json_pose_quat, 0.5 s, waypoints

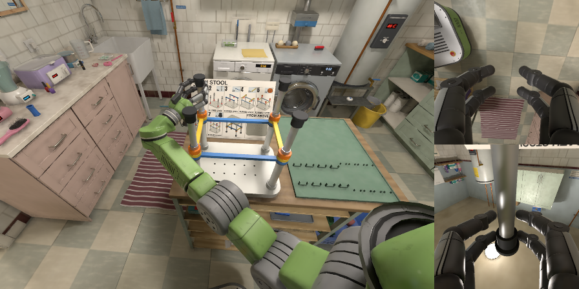R 718 -99 353, 65 -72 25, 74 67 -1, 27, tips 18 -22 147, 18 21 146, -18 22 147, -18 -22 147. L 162 585 19, 0 0 -100, 26 97 0, 34, tips 18 25 146, 18 -25 146, -18 -25 147, -18 25 147. Base. Head -13 46. Camera 111 -16 675, 68 -16 -72, -23 -97 0
{"right": {"position": [0.718, -0.099, 0.353], "rotation": [0.722, 0.246, 0.560, -0.324], "gripper": 0.027, "thumb": [0.018, -0.022, 0.147], "index": [0.018, 0.021, 0.146], "middle": [-0.018, 0.022, 0.147], "ring": [-0.018, -0.022, 0.147]}, "left": {"position": [0.162, 0.585, 0.019], "rotation": [0.002, -0.129, -0.992, -0.001], "gripper": 0.034, "thumb": [0.018, 0.025, 0.146], "index": [0.018, -0.025, 0.146], "middle": [-0.018, -0.025, 0.147], "ring": [-0.018, 0.025, 0.147]}, "base": [0.000, 0.000, 0.000], "head": [-0.235, 0.800]}

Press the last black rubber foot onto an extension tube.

{"right": {"position": [0.717, -0.099, 0.350], "gripper": 0.039, "thumb": [0.018, -0.027, 0.147], "index": [0.018, 0.028, 0.146], "middle": [-0.018, 0.024, 0.145], "ring": [-0.018, -0.026, 0.145]}, "left": {"gripper": 0.035, "thumb": [0.018, 0.025, 0.147], "index": [0.018, -0.025, 0.147]}}
